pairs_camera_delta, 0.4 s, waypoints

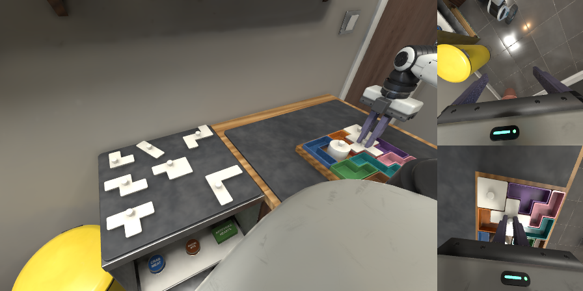R 480 -13 656, 0 77 64, 44 57 -69, 16. L -467 413 54, 0 77 64, 2 64 -77, 128. Base. Head -48 40. Camera 478, 0 -77 -64

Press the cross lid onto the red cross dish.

R: position x=+0 y=+4 z=+3 rotation rx=+0.1 ry=+0.3 rz=+0.4 grip=-16 | base forward=+0 left=+0 turn_left=+0.0 | head pan=+0.2 tilt=+0.0
